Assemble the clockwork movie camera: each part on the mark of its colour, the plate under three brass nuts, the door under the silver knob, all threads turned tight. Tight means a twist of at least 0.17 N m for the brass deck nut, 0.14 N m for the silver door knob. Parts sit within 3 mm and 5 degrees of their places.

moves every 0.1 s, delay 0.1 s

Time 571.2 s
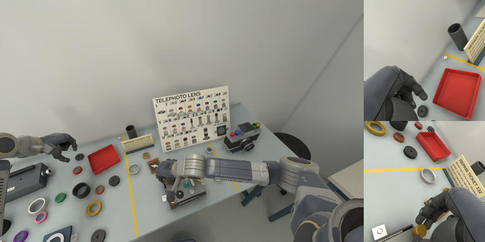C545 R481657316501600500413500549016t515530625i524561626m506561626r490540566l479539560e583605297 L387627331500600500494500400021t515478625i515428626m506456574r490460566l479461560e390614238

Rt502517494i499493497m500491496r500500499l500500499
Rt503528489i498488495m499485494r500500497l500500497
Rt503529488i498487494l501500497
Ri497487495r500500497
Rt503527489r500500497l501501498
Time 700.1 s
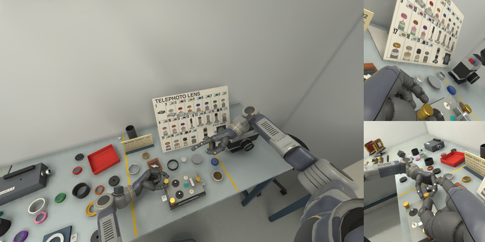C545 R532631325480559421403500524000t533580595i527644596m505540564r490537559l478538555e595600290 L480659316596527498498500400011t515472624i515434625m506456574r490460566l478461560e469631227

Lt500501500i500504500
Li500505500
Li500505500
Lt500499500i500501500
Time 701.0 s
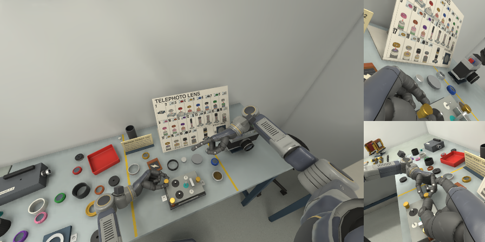C545 R532631325480559421403500524000t533580595i527644596m505540564r490537559l478538555e595600290 L480659316596527498498500400005t515468624i516441625m506456572r490460563l479461557e469631227

Lm500500497r500500497
Lm500500497r500500497l500500498
L498499499t505465483m500500497r500500497l500500498
hold
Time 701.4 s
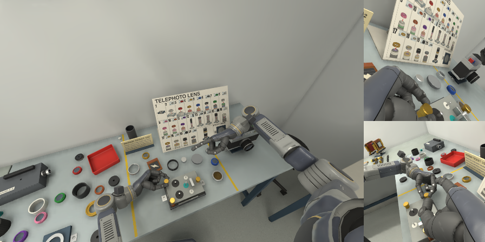C545 R532631325480559421403500524000t533580595i527644596m505540564r490537559l478538555e595600290 L480659316596527498498500400005t515468624i516441625m507456568r490460560l479461554e469631227

Lm500500497r500499498l500499498
hold
Lm500500497r499499498
hold
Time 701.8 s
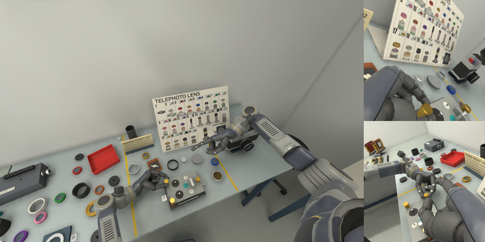C545 R532631325480559421403500524000t533580595i527644596m505540564r490537559l478538555e595600290 L480659316596527498498500400005t515468624i516440625m507456565r491460558l479460552e469631227

Lm500499498r500499499l500499499
hold
hold
Lr499498499l500499500
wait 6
L498499500500501500500
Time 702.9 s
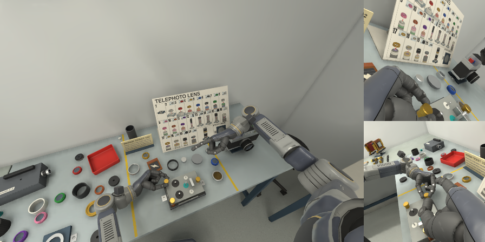C545 R532631325480559421403500524000t533580595i527644596m505540564r490537559l478538555e595600290 L480659316596527498498500400006t515468624i516440625m507455562r490457556l478458551e470631227

L498499501500507500500
L498499502501514500500
L499499503501518500500
L498499502500517500500
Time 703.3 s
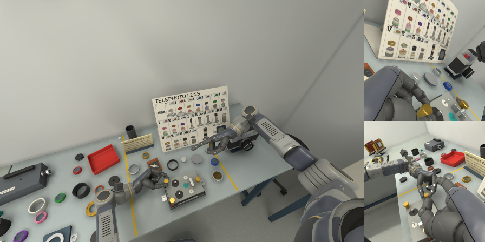C545 R532631325480559421403500524000t533580595i527644596m505540564r490537559l478538555e595600290 L481659316595528484483501402005t515468624i516442625m507455562r490457556l478458551e453635230

L494500502499510500500t505465483i506531482
hold
hold
Lt503469485
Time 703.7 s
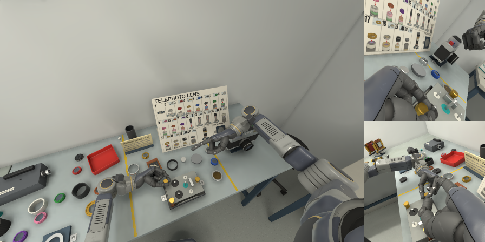C545 R531631326480559421403500524000t533580595i527644596m505540564r490537559l478538555e594600291 L482659315591527470469499405000t516464622i517446623m507455562r490457556l478458551e441636232

L489499503501500500500
L485500505501506500500e457497513
L482500508500513500500
L482500510500516500500
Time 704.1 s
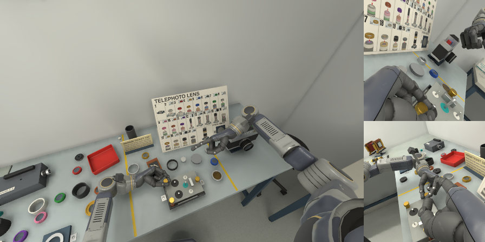C545 R531631326480559421403500524000t533580595i527644596m505540564r490537559l478538555e594600291 L481659315589527462461500408000t517463622i517445624m507455562r490457556l478458551e427635237

L483499511500515500500
L483498510501508501500
hold
Lt497486492
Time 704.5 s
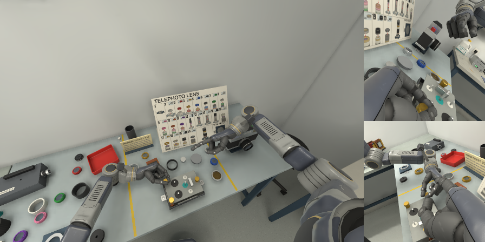C545 R531631326480559421403500524000t533580595i527644596m505540564r490537559l478538555e594600291 L480658316580527447445500417000t523449618i517445624m507455562r490457556l478458551e417631247

Lt498484491i506534481
L501498497500500500500t498485492i506529484
Lt497488494i505526487m500500501
Lt495492496i504520490r500500501
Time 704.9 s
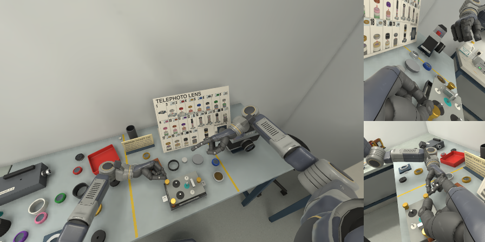C545 R532631325481559421403500524000t533580595i527644596m505540564r490537559l478538555e596600289 L479658318581528448446501416000t523451619i517448624m507455562r490457556l478458551e418630247

L503500496t494496499i503515493m500501502l501501501
Lt493501501i502511496m500501503r500501502l501501502
Li502510496m500501503r500501503l501501502
Lt493506503i501505499m500500503l500501502
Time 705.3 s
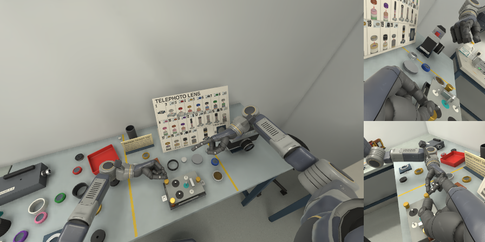C545 R532631325480559421403500524000t533580595i527644596m505540564r490537559l478538555e596600290 L479657318581528449446501416000t523452620i517447624m507456565r490458558l479459552e417631247

L500499499500500500500t493507502i500503499m500500503r500501503l500501503
Lm500500503r500501503
Lm500500503l501500502
hold
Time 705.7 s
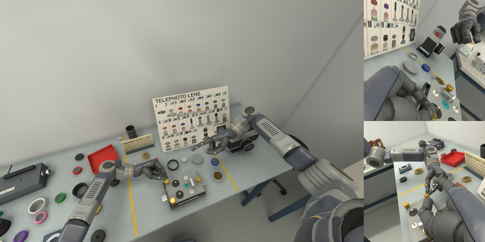C545 R532631325480559421403500524000t533580595i527644596m505540564r490537559l478538555e596600290 L479657319581528449446501416000t520457621i516447625m507456568r490459561l478460555e417630248

Lr500500501
L500499499
hold
Li500504499
Lt497499500i500505499
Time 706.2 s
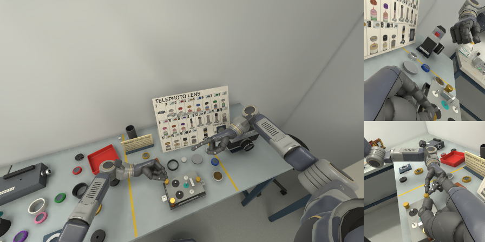C545 R532631325480559421403500524000t533580595i527644596m505540564r490537559l478538555e596600290 L479657319581528448446500416000t519459622i517448625m507456570r490459563l479460556e417630248

Li501505498
Lt497502500i500501499l500500501
Lt497511502i499490501m500500502r500500502l500500502
Lt497519502i498481502m499500504r500501503l500501503
Lt496519502i498482501m499500502r500500502
Lt496516501m500500502r500500502
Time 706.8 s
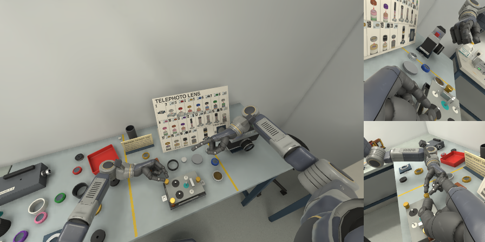C545 R532631325480559421403500524000t533580595i527644596m505540564r490537559l478538555e596600290 L479657319581528448446500416010t518470623i515435626m506456573r490460565l478461559e417630248

L499500499t499506501r500500501
Lt500501500
Lt500498500
Lt500498500
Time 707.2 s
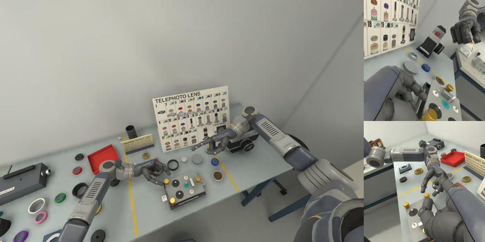C545 R532631325480559421403500524000t533580595i527644596m505540564r490537559l478538555e596600290 L479657319581528448446500416021t515478624i515428626m507456574r490460566l478461559e417630248

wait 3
L499499496
L499499494500501500500
L499495495
L500489497
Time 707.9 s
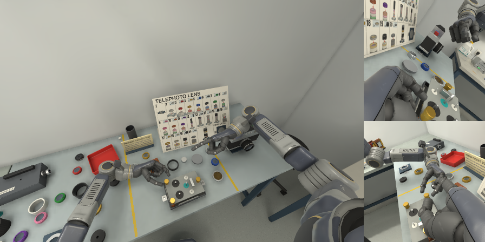C545 R532631325480559421403500524000t533580595i527644596m505540564r490537559l478538555e596600290 L478656317581528448446500416021t515478624i515428626m507456574r490460566l478461559e418631247

L500490498
hold
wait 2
Lt509495501i500495501m499500504
Lt535479495i500471498m499496523r500502510l500500502
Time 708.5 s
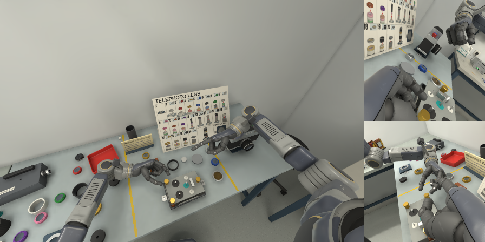C545 R532631325480559421403500524000t533580595i527644596m505540564r490537559l478538555e596600290 L478654317581528448446500416021t516478624i515428626m507456574r490460566l478461559e418631246

Lt550459481i503448487m496459549r497481544l499497522
Lt542443464i509443477m497406534r493432551l490467544
Lt509438455i511458474m498402506r493400521l481425528
Lt489455466i509479482m503436483r496418492l483421502
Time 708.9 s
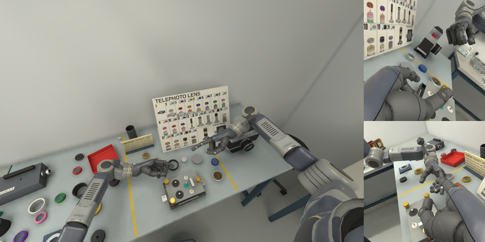C545 R532631325480559421403500524000t533580595i527644596m505540564r490537559l478538555e596600290 L478654317581528448445500416035t571431600i520370610m501392627r485421620l476446596e418631246

Lt490478482i504497497m502479486r499461481l490457489
Lt494495497i499506505r500490492l499488492
L500499499t498511508i492530520m500531516r500512508l500503503
Lt491525513i490561524m500581508r503561516l503526512
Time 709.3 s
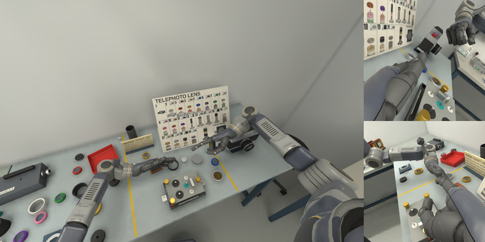C545 R532631325480559421403500524000t533580595i527644596m505540564r490537559l478538555e596600290 L478654317581528448446500416024t559399576i524367608m504354608r483360603l461384592e418631246

Lt480538510i494571515m502595475r506594487l512566501
Lt468545498i499554502m502568454r507580455l515572471
Lt473535493m502525463r504538450l510547457
Lt483520494i500510498l506514470
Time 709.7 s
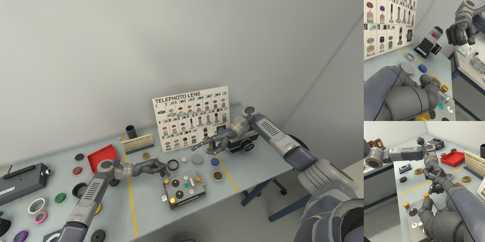C545 R532631325480559421403500524000t533580595i527644596m505540564r490537559l478538555e596600290 L478654317581528448445500416000t534442585i517445627m506455586r489458583l473458582e418631246

Lt492507497i500504499m500502493r500500492l503500488
Lt497502499m501500495r500500497l501499496
Lt498501499e503501502
Le509503502
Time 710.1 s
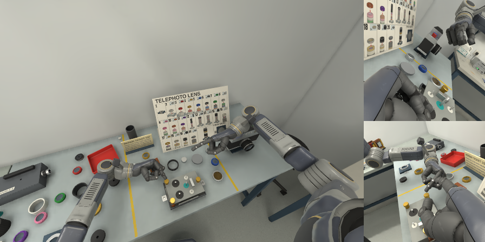C545 R532631325480559421403500524000t533580595i527644596m505540564r490537559l478538555e596600290 L478654317581528448446500416000t522455581i517451625m506457575r490460567l477461561e418631246

Le513504502
Le514504502
Le513504502
Le512503503
